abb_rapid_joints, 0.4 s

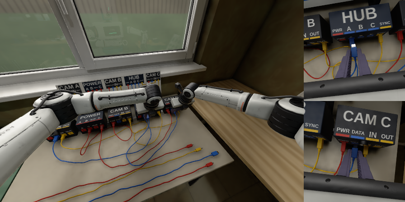R joints 84 21 -103 64 81 -53 26, 658 -106 50, 36 15 -92, 39 -92 0, 17. L joints 78 16 -88 86 56 -89 94, 559 69 91, 36 15 -92, 39 -92 0, 17. Torso joints 288. Base. Camera 154 7 561, 76 7 -65, 9 -100 0
T_ROB_R: MoveAbsJ [83.6,20.6,-102.6,64.5,80.6,-53.0,26.2], vmax, fine, tool0;
T_ROB_R: g_MoveTo 16.8;
T_ROB_L: MoveAbsJ [78.2,15.7,-88.4,86.1,55.8,-89.1,94.3], vmax, fine, tool0;
T_ROB_L: g_MoveTo 16.8;
Set_torso [288.0];
Set_base [0.0,0.0,0.0];

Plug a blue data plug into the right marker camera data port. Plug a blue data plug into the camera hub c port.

T_ROB_R: MoveAbsJ [83.5,19.7,-102.3,62.9,81.0,-53.2,25.3], vmax, fine, tool0;
T_ROB_R: g_MoveTo 0.0;
T_ROB_L: g_MoveTo 0.0;
